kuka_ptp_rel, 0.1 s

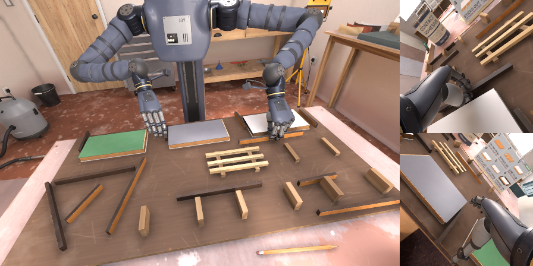R joints 55 36 -75 120 34 -74 48, 468 -47 64, 3 -4 -100, 85 52 1, 96, tips 14 -27 114, 21 121 114, 4 122 116, -12 122 111, -28 117 92. L joints 64 79 -90 115 36 -51 72, 485 392 32, 0 0 -100, -97 -24 0, 6, tips 15 -34 124, 24 -55 125, 6 -55 125, -10 -43 56, -22 -42 51. Torso joints 635. Base. Camera 1029 207 482, -77 -12 -63, -11 99 -6

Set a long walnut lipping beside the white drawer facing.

L: GRIP(8.8)
L: SET_thumb({thumb_x -0.1, thumb_y 1.0, thumb_z 0.1})
L: SET_index({index_x -0.1, index_y -2.1, index_z 0.0})
L: SET_middle({middle_x 0.0, middle_y -2.0, middle_z 0.1})
